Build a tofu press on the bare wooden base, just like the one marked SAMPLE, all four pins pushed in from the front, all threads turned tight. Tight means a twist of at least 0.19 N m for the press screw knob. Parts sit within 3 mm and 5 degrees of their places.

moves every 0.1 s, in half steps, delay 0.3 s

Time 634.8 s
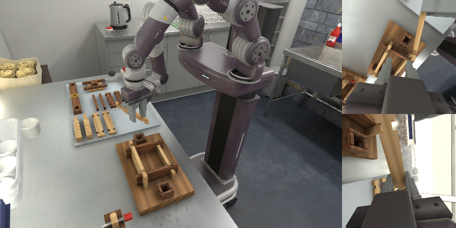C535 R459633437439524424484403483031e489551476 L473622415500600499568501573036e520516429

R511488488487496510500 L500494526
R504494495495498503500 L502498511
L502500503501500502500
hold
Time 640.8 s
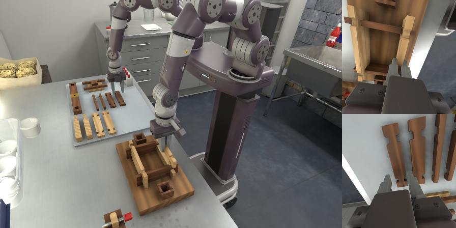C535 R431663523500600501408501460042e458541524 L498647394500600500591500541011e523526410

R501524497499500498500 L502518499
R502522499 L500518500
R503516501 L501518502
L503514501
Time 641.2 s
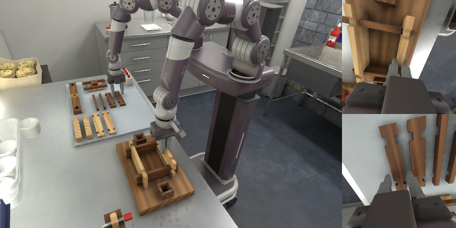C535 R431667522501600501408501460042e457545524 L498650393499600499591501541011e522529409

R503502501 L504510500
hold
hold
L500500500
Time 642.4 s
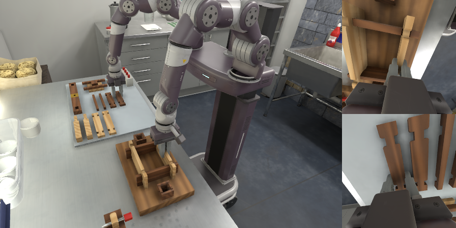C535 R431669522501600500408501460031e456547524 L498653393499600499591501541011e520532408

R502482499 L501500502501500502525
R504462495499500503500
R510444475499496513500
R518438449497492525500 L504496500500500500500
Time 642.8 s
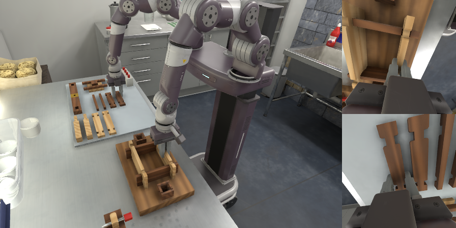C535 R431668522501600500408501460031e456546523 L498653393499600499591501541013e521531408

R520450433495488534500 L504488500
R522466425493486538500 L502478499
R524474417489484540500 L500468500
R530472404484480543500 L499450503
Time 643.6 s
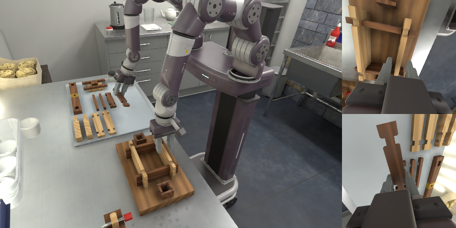C535 R439651493455588484429454447031e472531505 L498643394499600499591501541036e524523411

R537462392465474538500 L456454554502476499500
R537462392462474538500 L455458556502474499500
R540462395458476535500 L453460557502472499500
R542460394456474532500 L454462559502472499500
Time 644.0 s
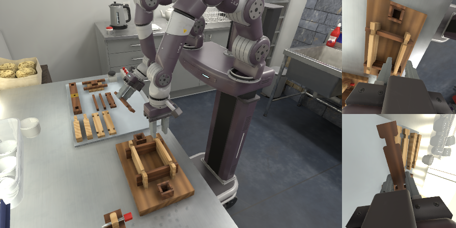C535 R447643470435563457457424452031e479537492 L490631403499600499584501554036e525515420

R543460395455474530500 L453468560501472502500
R544460397453474527500 L449474562501470502500
R543462407455476523500 L452480558502472499500
R537470427464482518500e559544520 L463486547502478499500e486504516
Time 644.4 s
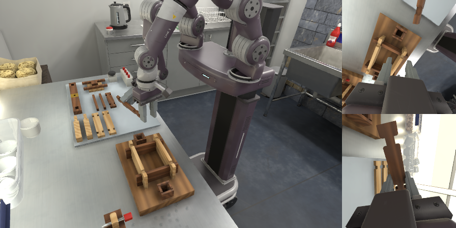C535 R455634448434530431485405474031e487549481 L480623416500600499571501571036e523513429

R524480452476488510500 L475492532501486502500
R515488479489492505500
R506496494 L499498506
L500500500
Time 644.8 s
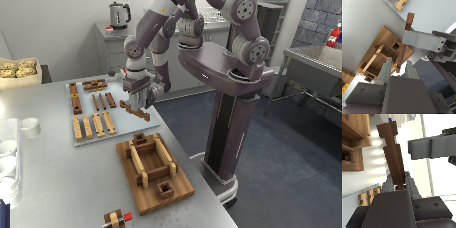C535 R462628432442501419500400499031e497559481 L471620425500600500558500582036e520514434

hold
hold
L498508501500498500500
L495520503
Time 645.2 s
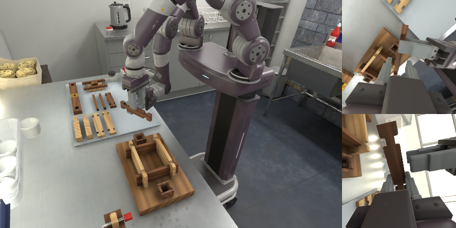C535 R463628431443500418500400500031e497559481 L471620426500600500558500582036e520514435

L495530503
L498532501
L500526500
L503518501499500503500
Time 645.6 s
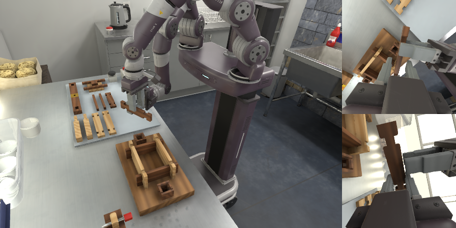C535 R463628431443500418500400500031e497559481 L470624426500600500557500582036e517517434

hold
hold
L501498502
L501500502500500500464
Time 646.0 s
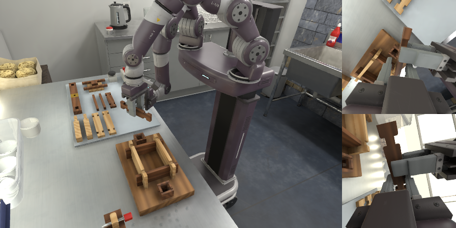C535 R463628431443500418500400500031e497559481 L470629426499600500557501582036e516519434

hold
hold
hold
hold
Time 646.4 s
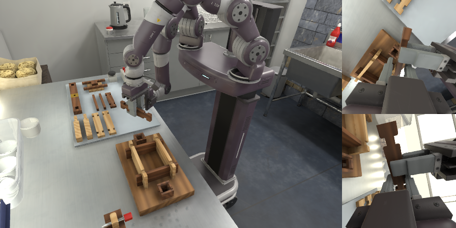C535 R463628431443500418500400500031e497559481 L470629426499600500557501582011e515519434

hold
R501498502500500500511
hold
hold
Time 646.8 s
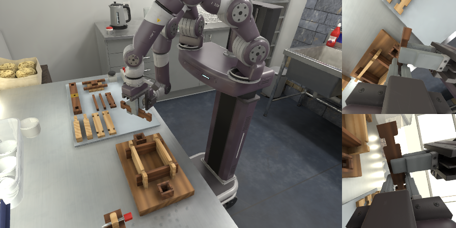C535 R463628431443500418500400500031e497559481 L470629426499600500557501582011e515519434

R503498501
hold
hold
R508498509
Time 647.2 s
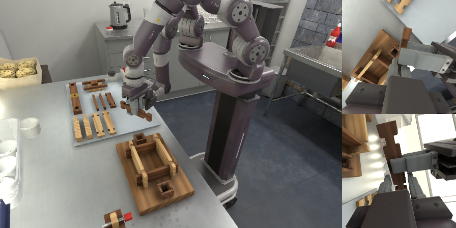C535 R463628431443500418500400500042e497559481 L470629426499600500557501582011e515519434

R517498523
R510504546507506496500 L505498492500496500500
R487516570523514488500 L512500481500488500500
R464522582534520483500 L518502465500480500500
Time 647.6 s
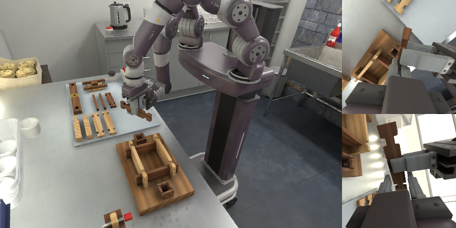C535 R464628433443500418500400500042e497559481 L470629426499600500557501582011e515519434

R448526587540524477500 L525504449500472500500
R442528588542526474500 L530504439500466500500
R443528590540526470500 L532504438500464500500
R447528592539526468500 L532504438498464501500
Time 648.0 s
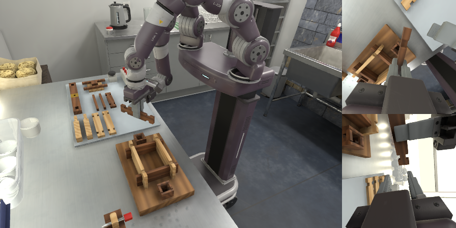C535 R458632449434525429487403478042e493549488 L473630419499600500544500590011e517519429

R448528594539526464500 L532504438498464501500
R446528595537526461500 L532504438499464498500
R446526595534524460500 L532504438499464498500
R449524596530524458500 L530504439500464500500
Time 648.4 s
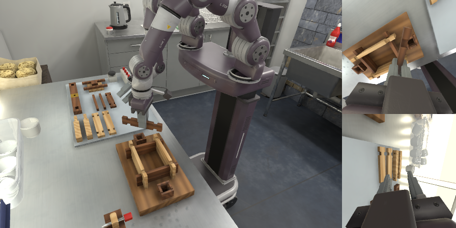C535 R446639469433558453460419457042e486536497 L480631405499600500519500598011e520519421

R450524597529522456500 L530504439500464500500
R452522596525520454500 L532504438499464498500
R453522595521520451500 L532504438497464499500
R457518590518518453500 L527508445498468501500
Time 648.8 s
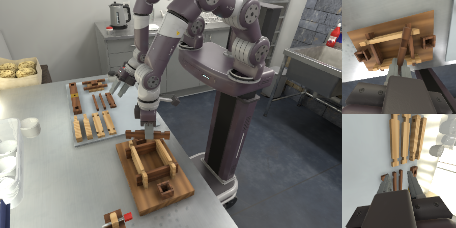C535 R434645489450584479431447450042e479528507 L486632391499600501491499600011e523520413

R464514574513514461500 L521510458500476500500
R468512565507510465500 L518510465500480500500
R474518561506510468500 L515514472498484501500
R480542550506508472500 L513526483498490501500
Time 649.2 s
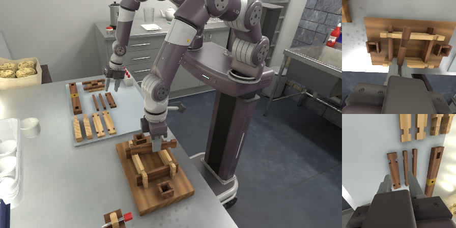C535 R425649506479598495413479455042e468530515 L492634379499600500468499595011e526522406

R483560537504506481500 L508532490500494500500
R491558520504502491500 L502528496
R499542506 L502520499
R502520499
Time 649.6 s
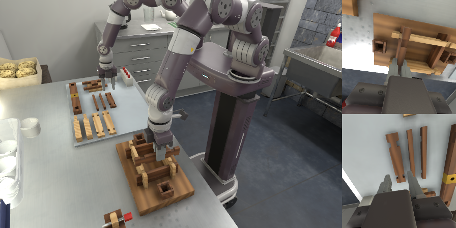C535 R420658516500600499408500460042e459542521 L494640375499600500460499592011e526526401

L503500501
hold
hold
R500504500 L500504500499500498500
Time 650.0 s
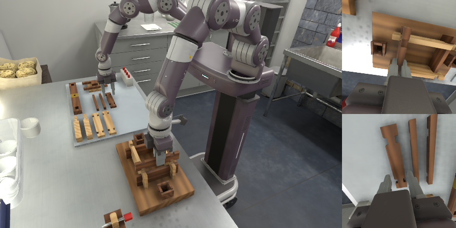C535 R419664517501600500408501460042e457548521 L494642375499600500460499591011e525528401

R502512499 L502510499
R502520499 L503514501499498498500
R502522499 L503516501
R503518501 L503518501500500500500
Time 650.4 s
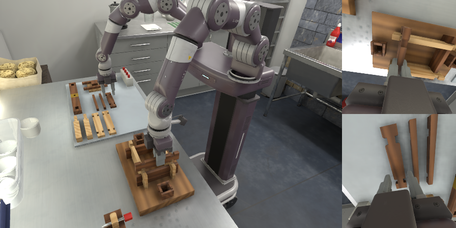C535 R419665517501600501408501460042e457549521 L494644374500600500460500592011e525529401

R501512502 L503518501
R501506502 L503514501
L500510500
hold
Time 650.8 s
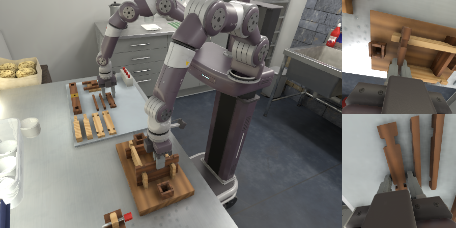C535 R419669517501600501408501460042e456553520 L494648375501600500459500591011e523533400

L501500502
hold
R502502499500500500460
R502502499500500500460
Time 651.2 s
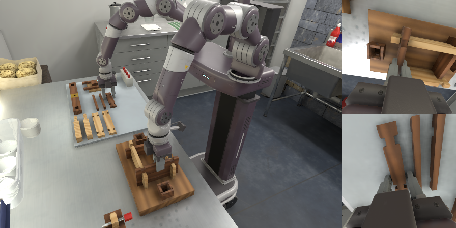C535 R419669517501600500408501460042e456553520 L494649374501600500459500591011e523534399

R503502501500500500466
hold
hold
hold
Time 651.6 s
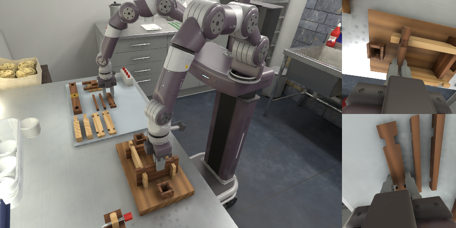C535 R419669517501600500408501460031e456553520 L494649375501600500459500591011e523534399

hold
hold
R503482501 L503498501500500500525
R505462497499500503500
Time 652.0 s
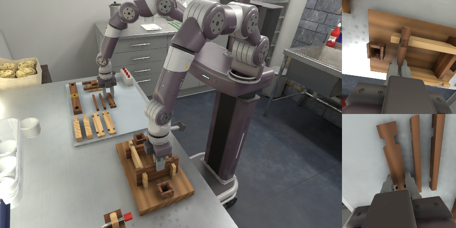C535 R419669517501600500408501460031e456553520 L494649375501600500459500591011e523534399

R513444475497496514500
R524440452495492526500
R530450434493490535500 L502486499
R533464425492488536500e557462462 L502474499e500494500
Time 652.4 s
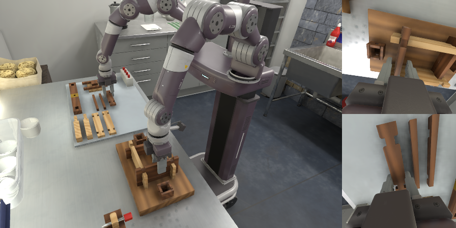C535 R420663515496600499409496459031e459545519 L494649375501600500459500591036e523534399

R533472428490486537500 L501462502
R534476427487486536500 L499450506500502500500
R534474422484486536500 L498444508500504500500
R538472417481484538500 L490444525500514500500
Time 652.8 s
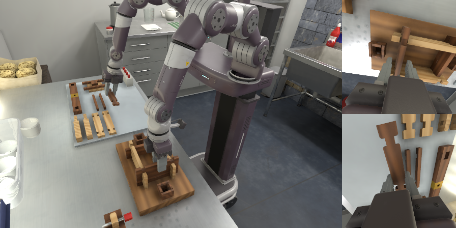C535 R427654501470595493417470452031e470535512 L494645374501600500459500591036e524530401

R543468407476480541500 L478446551500530500500
R548464399470476542500 L469452571500540500500
R550462398467476542500 L466460582502546499500
R551462397466476540500 L464464586502550499500
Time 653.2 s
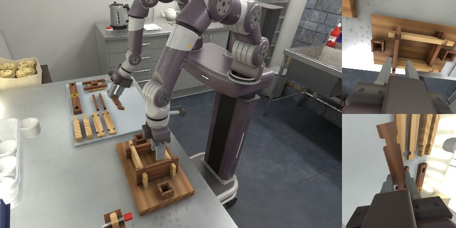C535 R435648482446581476436442449031e480534503 L491633380500600499470501595036e526521407

R551462397462474538500 L462468587503550501500
R554462398460474534500 L462472587503550501500
R555460400458474531500 L464476586502550499500
R556460401455472530500 L462480587500550500500
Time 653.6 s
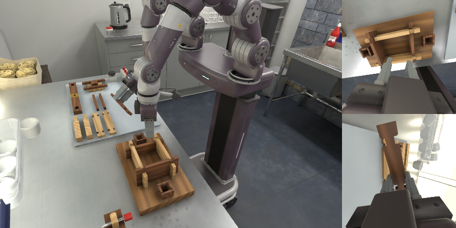C535 R445640461432553449466416459031e488541494 L483625398500600499506501600036e524515419

R557460403454472529500 L462486590501550502500
R551464416459476521500 L467492579503544501500
R541472437467482516500 L476494560503534501500
R528484461480488510500 L484496536503522501500
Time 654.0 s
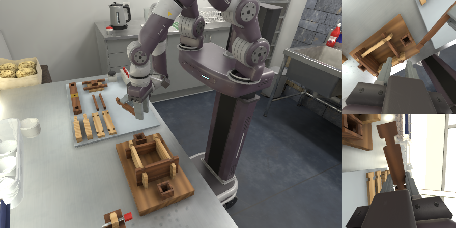C535 R457632440436517425492402484031e495553485 L475621417500600499542501591036e522514430

R514494484 L495498515
L500500504
hold
hold
